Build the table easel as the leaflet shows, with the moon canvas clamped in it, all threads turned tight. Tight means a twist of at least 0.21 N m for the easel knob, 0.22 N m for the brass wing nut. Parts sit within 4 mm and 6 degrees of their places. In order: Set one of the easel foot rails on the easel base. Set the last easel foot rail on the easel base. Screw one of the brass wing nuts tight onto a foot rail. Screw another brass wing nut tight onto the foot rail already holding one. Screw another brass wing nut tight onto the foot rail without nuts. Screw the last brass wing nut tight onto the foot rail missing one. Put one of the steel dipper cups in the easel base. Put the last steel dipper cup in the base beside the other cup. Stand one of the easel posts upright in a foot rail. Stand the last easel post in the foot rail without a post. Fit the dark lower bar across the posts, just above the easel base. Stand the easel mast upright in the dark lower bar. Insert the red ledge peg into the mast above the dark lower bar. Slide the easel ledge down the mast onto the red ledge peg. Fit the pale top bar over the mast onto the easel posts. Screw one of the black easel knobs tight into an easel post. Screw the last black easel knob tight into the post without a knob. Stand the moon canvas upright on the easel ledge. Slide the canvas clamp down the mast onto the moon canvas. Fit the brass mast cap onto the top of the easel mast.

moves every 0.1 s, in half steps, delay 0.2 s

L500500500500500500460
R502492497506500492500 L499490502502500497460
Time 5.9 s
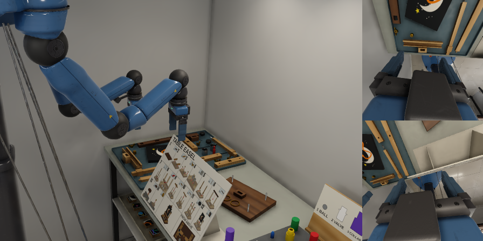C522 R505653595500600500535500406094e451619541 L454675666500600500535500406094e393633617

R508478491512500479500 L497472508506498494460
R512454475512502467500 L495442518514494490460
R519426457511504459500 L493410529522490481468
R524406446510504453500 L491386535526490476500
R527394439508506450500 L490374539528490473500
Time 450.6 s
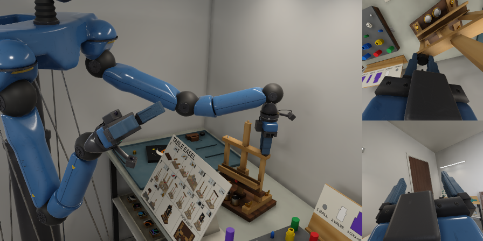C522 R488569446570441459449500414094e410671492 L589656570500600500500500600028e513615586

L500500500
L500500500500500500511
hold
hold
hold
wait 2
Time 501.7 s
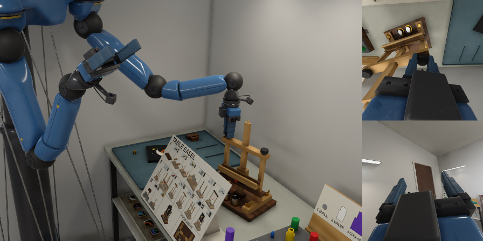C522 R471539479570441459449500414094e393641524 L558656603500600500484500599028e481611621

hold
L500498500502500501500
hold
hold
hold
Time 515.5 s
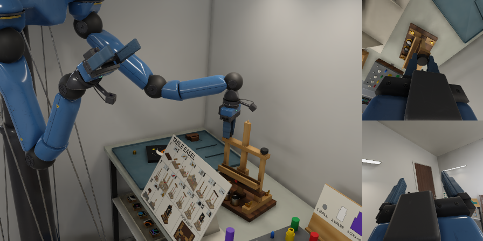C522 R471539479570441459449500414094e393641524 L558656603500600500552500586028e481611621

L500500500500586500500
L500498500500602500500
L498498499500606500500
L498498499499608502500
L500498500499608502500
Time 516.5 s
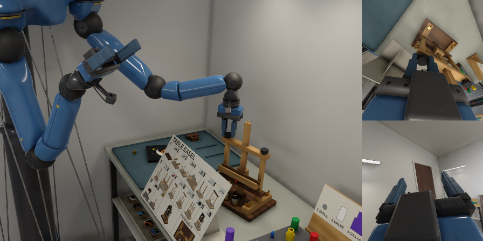C522 R471539479570441459449500414094e393641524 L558656603501600500586499448028e480611621

L497498501501608503500
L499498502502608501500
L500498500500608500500
L498498499500606500500
L498498499502608501500
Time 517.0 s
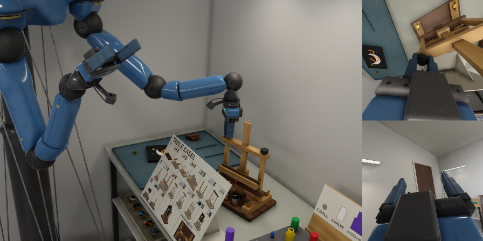C522 R471539479570441459449500414094e393641524 L558656603501600500501500400028e481611621

L497498501502608501500
L499498502499606502500
L499498502499606502500
L497498501502608501500
L498498499502608501500
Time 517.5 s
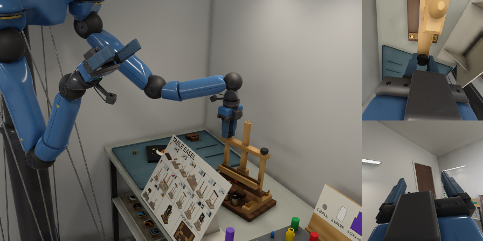C522 R471539479570441459449500414094e393641524 L558656603501600500421501439028e481611621

L497498501501608503500
L497498501499608502500
L497498501499608502500
L499498502500610500500
L499498502500602500500
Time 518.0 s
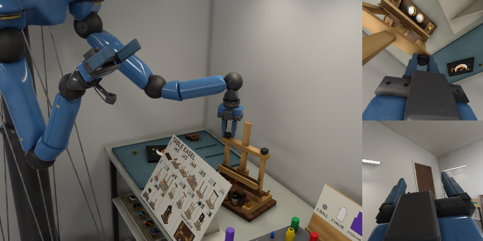C522 R471539479570441459449500414094e393641524 L558656603500600500410500545028e481611621

L497498501500564500500
L497498501500524500500
hold
hold
hold
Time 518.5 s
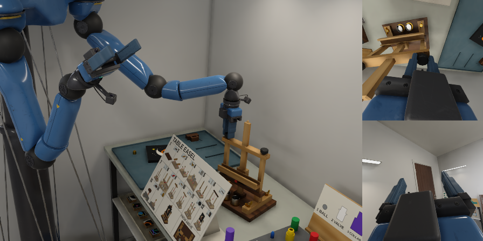C522 R471539479570441459449500414094e393641524 L558656603500600500459500591029e481611621

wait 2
L497498501500518500500
L497498501500532500500
L497498501500524500500
L499498502500512500500
hold
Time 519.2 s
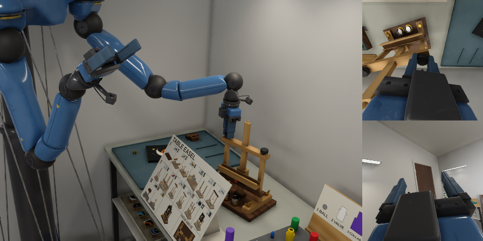C522 R471539479570441459449500414094e393641524 L558656603500600500472500596029e481611621

hold
hold
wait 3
L499498502500510500500
L499498502500516500500
hold
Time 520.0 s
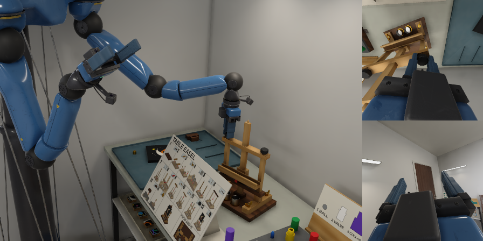C522 R471539479570441459449500414094e393641524 L558656603500600499475500597029e481611621

hold
L498498499500504500510
L498498499500504500509
hold
hold
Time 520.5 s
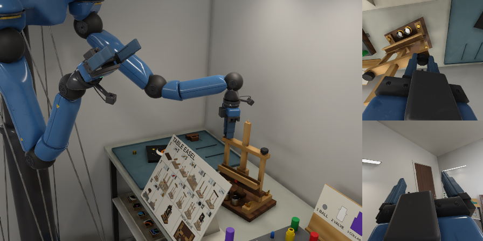C522 R471539479570441459449500414094e393641524 L558656603500600499481500598029e481611621

hold
L499500502
L499498502
L500488500
L498478499
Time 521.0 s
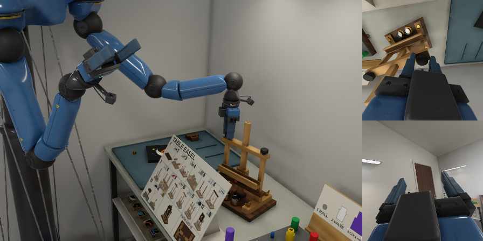C522 R471539479570441459449500414094e393641524 L558656603500600499482500598038e481611621

L492466495500498496500
L483460486497498491500
L461466472492498483500
L436474456489498476500
L415476440485496471500
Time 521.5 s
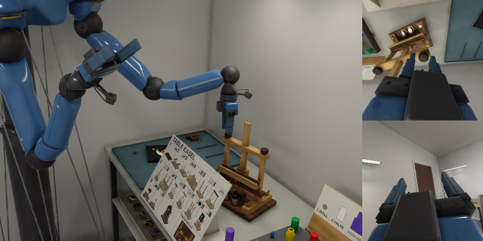C522 R471539479570441459449500414094e393641524 L555648601505600498481503598038e479613621

L401472432481496471500
L395472427479498477500
L392474428479498481500
L392478428479496489500
L392486428481498497500
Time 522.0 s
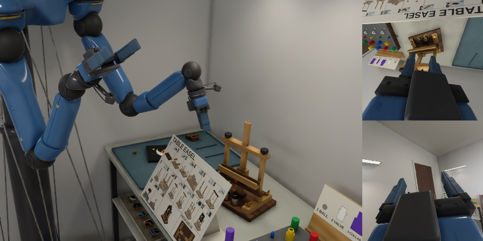C522 R471539479570441459449500414094e393641524 L530641584530594482481524595038e455632619

L391502430485498505500
L390520431489498510500
L389532433493498515500
L389540433496498517500
L389544433501496517500
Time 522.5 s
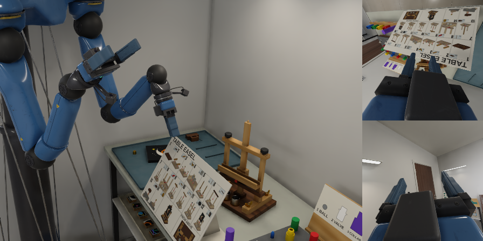C522 R471539479570441459449500414094e393641524 L500641565530590470479537590038e436640619

L389544436504496517500
L396540440506496513500
L408536448505496510500
L432526461505498508500
L457516477506500506500
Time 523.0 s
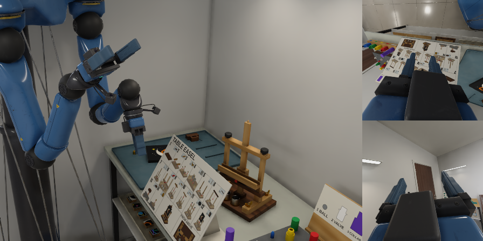C522 R471539479570441459449500414094e393641524 L470652547519594473471532590038e424642619

L482508491
L497502498
L500500500
hold
hold
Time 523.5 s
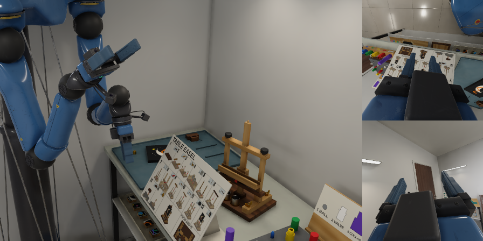C522 R471539479570441459449500414094e393641524 L462655543516596476469528591038e422642617

B500500504
B500500510
B501499518
B501499525
B501499533
B501499539
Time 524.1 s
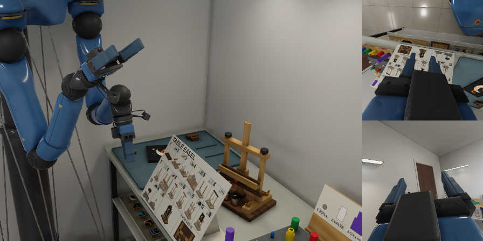C522 R473539481570441461451500413094e395641525 L463655545517596477467528590038e421642618

B501499545
B501499551
B502498557
B502498562
B502498567
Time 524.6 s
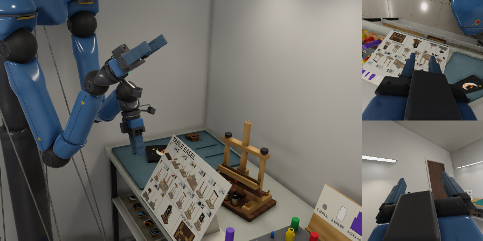C522 R489539496576441471464500407094e406641528 L470655558520596479454528585038e417642625

B502498571
B502498574
B502498577
B502498579
B502497580
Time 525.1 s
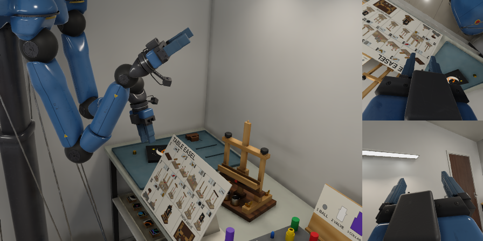C522 R513539531581441494492500400094e423641538 L477655585525596486432528568038e409642634

B502497582
B503498582
B503498582
B502498580
B502498579
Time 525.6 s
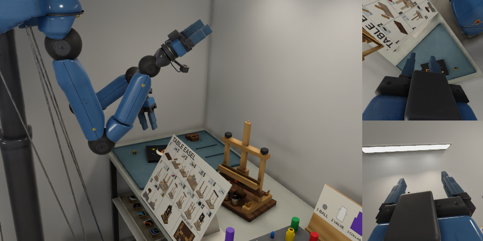C522 R526539571579441516520500402094e439641554 L476655613528596493416528547038e396642641

B502498576
B502497573
B502498569
B502498565
B502498560
